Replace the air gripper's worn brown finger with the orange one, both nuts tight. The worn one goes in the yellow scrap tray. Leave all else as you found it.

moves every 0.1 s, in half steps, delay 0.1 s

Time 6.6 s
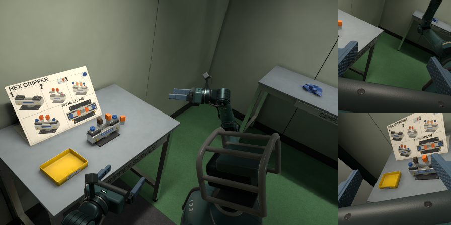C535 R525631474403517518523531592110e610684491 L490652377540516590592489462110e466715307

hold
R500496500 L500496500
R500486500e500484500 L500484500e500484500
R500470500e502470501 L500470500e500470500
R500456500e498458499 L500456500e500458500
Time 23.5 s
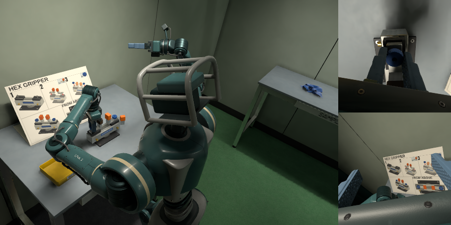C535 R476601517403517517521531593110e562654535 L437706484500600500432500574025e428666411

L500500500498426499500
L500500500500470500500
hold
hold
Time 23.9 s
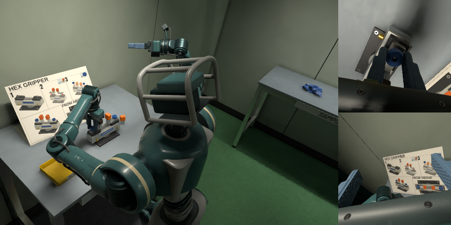C535 R476601517403517517521531593110e562654535 L437706484500600500407500538025e428668411

L500500500500528500510
L500500500500558500506
L498500499500586500500
L498500499502604501500e498498499
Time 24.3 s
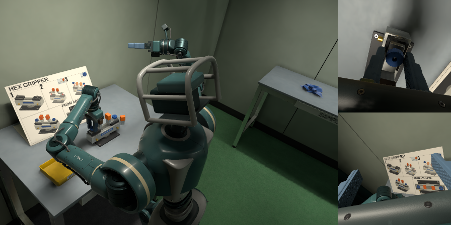C535 R476601517403517517521531593110e562654535 L437706484500600500421500561031e428667411

L500500500502612501500
L500500500502614501500
L500500500501612502500
L500500500501612502500
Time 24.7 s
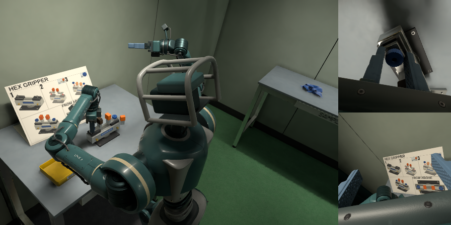C535 R476601517403517517521531593110e561654535 L437706484500600500490500599031e427666410

L500500500500614500500
L500500500500612500500
L500500500502614501500
L500500500502614501500
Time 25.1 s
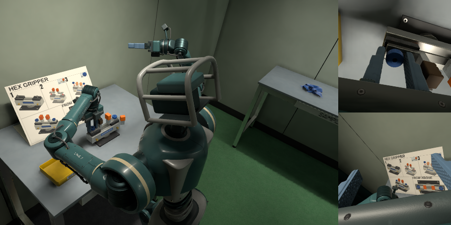C535 R476601517403517517521531593110e561654535 L437706484500600499566500575031e427663410

L500498500501612502500
L500498500501612502500
L500500500500614500500
L500502500500614500500
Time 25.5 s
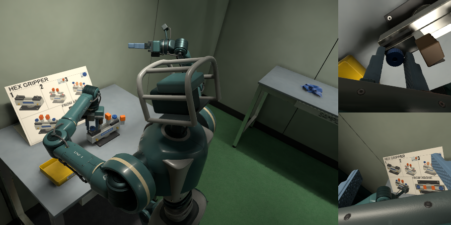C535 R476601517403517517521531593110e561654535 L437706484499600500600501503031e426661410

L500500500502614501500
L500500500502614501500
L500500500502612501500
L500500500500612500500
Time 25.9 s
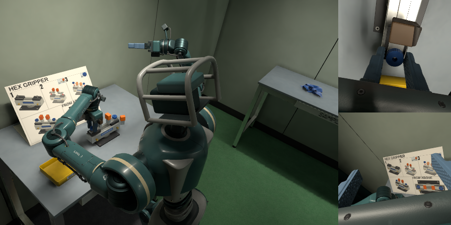C535 R476601517403517517521531593110e561654535 L437706484500600500570500429031e426659409

L500500500500612500500
L500500500502614501500
L500500500502614501500
L500498500501614502500
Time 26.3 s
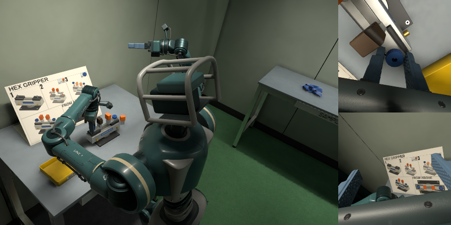C535 R476601517403517517521531593110e561654535 L437706484500600500485500401031e425658409

L499498502501614502500
L500500500500606500500
L500502500500568500500
hold
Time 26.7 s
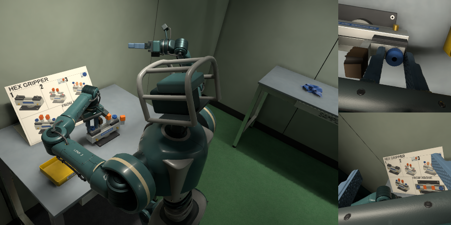C535 R476601517403517517521531593110e561654535 L437706484500600500427500431031e425657409

hold
hold
L500500500500472500491
L500500500498440499500
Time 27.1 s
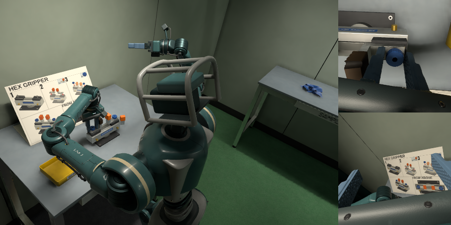C535 R476601517403517517521531593110e561654535 L437706484500600500429500430026e425657409

L500500500498410499500
L500500500500390500500e501514498
L500500500500380500495
L500500500499376498500
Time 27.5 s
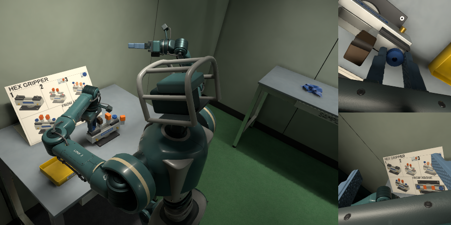C535 R476601517403517517521531593110e561654535 L437706484499600500484500401025e426658409

L500500500499376498500
L500500500500376500500
L500500500500376500500
L500500500499376498500
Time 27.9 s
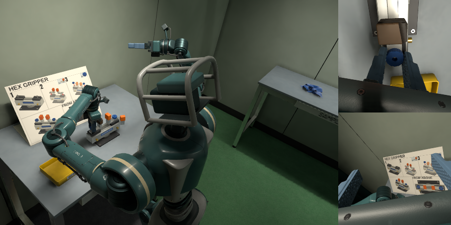C535 R476601517403517517521531593110e561654535 L437706484499600500568500426025e426659410

L500500500499376498500
L499500502498378499500
L499500502498376499500
L499500502500376500500
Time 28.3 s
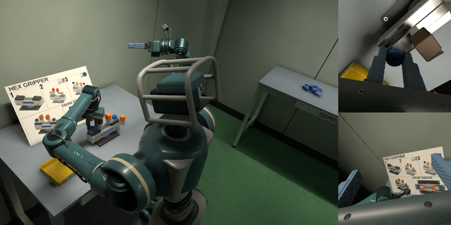C535 R476601517403517517521531593110e561654535 L437706484500600500600500506025e426660410

L499500502500376500500e502514499
L499500502500378500500
L498500501499376498500
L498500499499376498500
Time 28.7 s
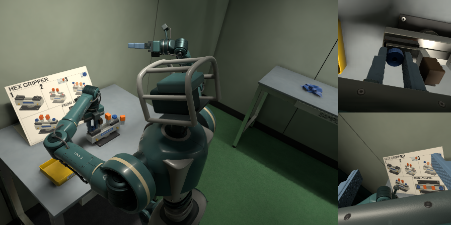C535 R476601517403517517521531593110e561654535 L437706484500600500557500582025e427662410

L498500499498376499500
L498500499500378500500
L498500499498376499500e505516504
L498500499498376499500
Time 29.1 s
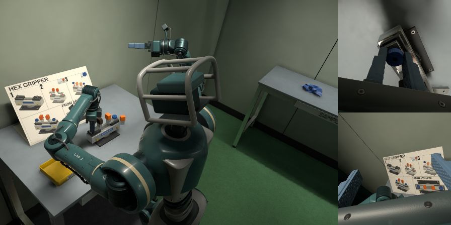C535 R476601517403517517521531593110e562654535 L437706484500600500472500596025e427664410

L498500499498376499500
L498500499498384499500
L498500499498426499500
L498500499500472500500
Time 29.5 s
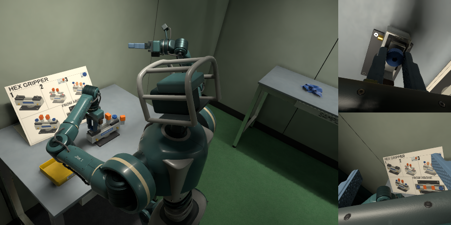C535 R476601517403517517521531593110e561654535 L437706484500600500408500540025e428668411

hold
hold
L498500499500528500510
L498500499500560500506
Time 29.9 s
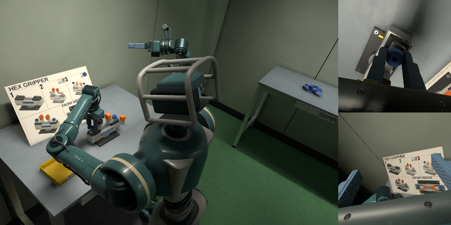C535 R476601517403517517521531593110e561654535 L437706484500600500408500540025e428668411

L500500500500590500500
L502500501500610500500
L500500500502622501500
L501500498502624501500
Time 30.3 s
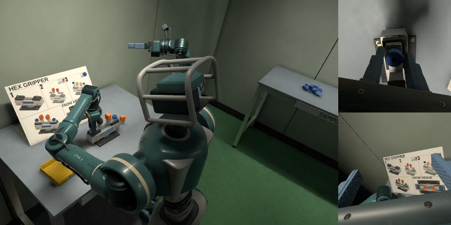C535 R476601517403517517521531593110e561654535 L437706484500600500454500589031e428665411

L500500500502624501500
L500500500501622502500
L500500500501622502500
L502500501500624500500
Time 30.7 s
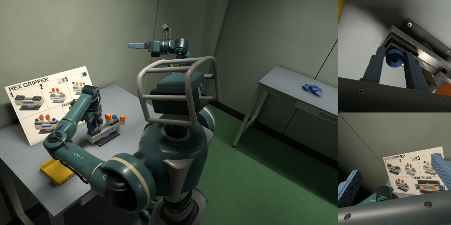C535 R476601517403517517521531593110e561654535 L437706484500600500541500591031e427663410

L500498500500624500500
L500498500502624501500
L500500500502624501500
L500500500502624501500
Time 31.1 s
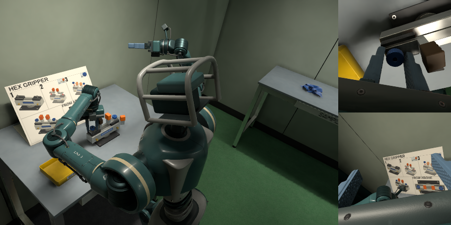C535 R476601517403517517521531593110e561654535 L437706484500600500597500525031e426660410

L500500500502624501500
L500500500501624502500
L500500500501622502500
L500500500500622500500e501502502
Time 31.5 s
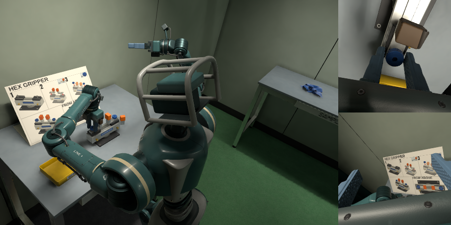C535 R476601517403517517521531593110e561654535 L437706484499600500580501440031e426659409

L500500500500622500500
L500500500502622501500
L500500500502624501500
L500500500500624500500
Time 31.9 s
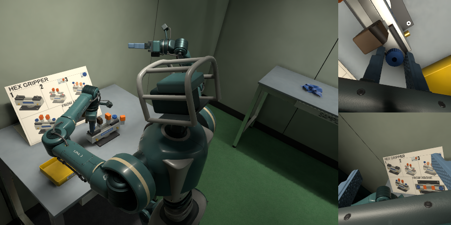C535 R476601517403517517521531593110e561654535 L437706484500600501503501400031e426658409

L499500502501624502500
L500500500501616502500
L500500500500574500500
L500500500
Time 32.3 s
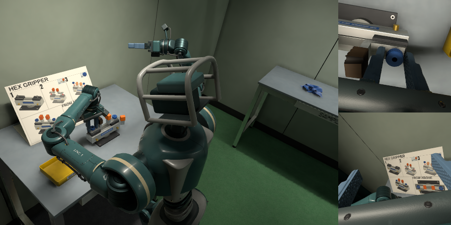C535 R476601517403517517521531593110e561654535 L437706484500600500428500431031e425657409

L500500500500504500500
hold
L500500500500494500490
L500500500500472500500
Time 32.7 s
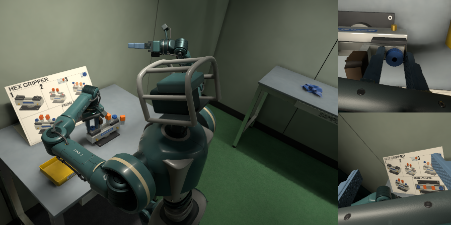C535 R476601517403517517521531593110e561654535 L437706484500600500424500435031e425657409

L500500500500444500500
L500500500500412500500
L500500500499390498500
L500500500499378498495
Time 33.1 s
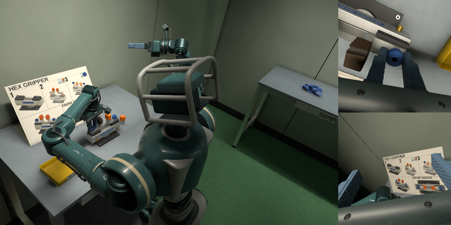C535 R476601517403517517521531593110e561654535 L437706484500600500463500407025e425657409

L500500500498376499500
L500500500498376499500
L500500500498376499500e503512503
L500500500500376500500
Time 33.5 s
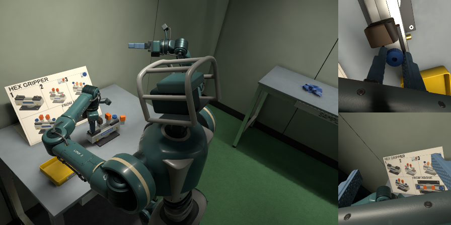C535 R476601517403517517521531593110e561654535 L437706484500600500550500413025e426658409

L500500500500378500500
L500500500499378498500
L500500500499378498500
L500500500499376498500
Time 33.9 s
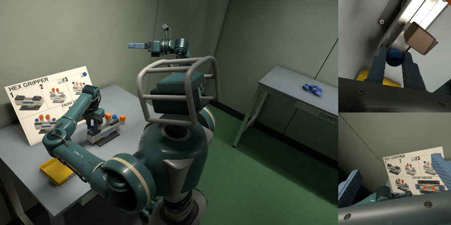C535 R476601517403517517521531593110e562654535 L437706484500600500600500495025e426660410

L500500500498374499500
L500500500498376499500
L500500500500376500500e503516503
L500500500500376500500
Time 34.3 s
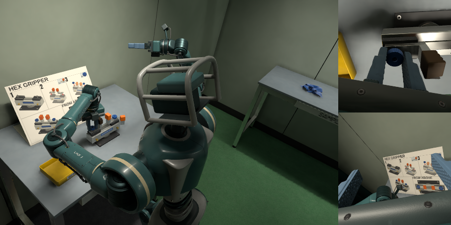C535 R476601517403517517521531593110e562654535 L437706484500600500574500567025e426661410

L500500500499376498500
L500500500499378498500
L498500499498376499500
L498500499498376499500
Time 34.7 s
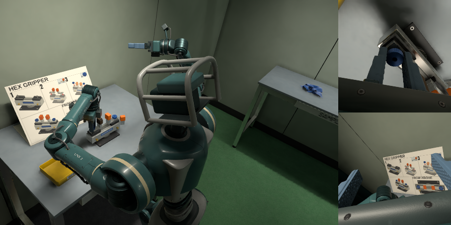C535 R476601517403517517521531593110e561654535 L437706484500600500494500600025e427664410

L498500499498376499500
L498500499498376499500
L498500499498386499500e506516502
L498500499498426499500
